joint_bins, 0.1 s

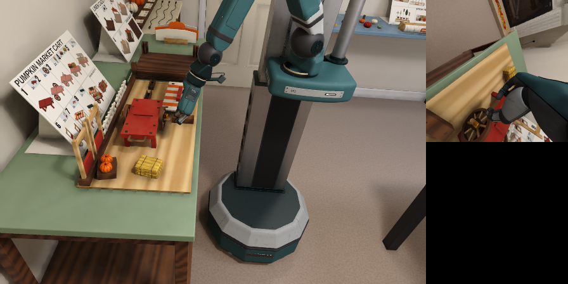R joints 63 25 128 -3 -71, 249 -423 919, -40 -47 -79, 91 -11 -40, 6, tips 17 31 123, 18 63 108, 5 40 64. Torso joints 657. Base. Camera 1096 -311 1501, -77 2 -63, -4 100 8

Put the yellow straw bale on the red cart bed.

127 128 130 123 129 16 128 128 128 128 128 128 128 128 128 128 128 128 128
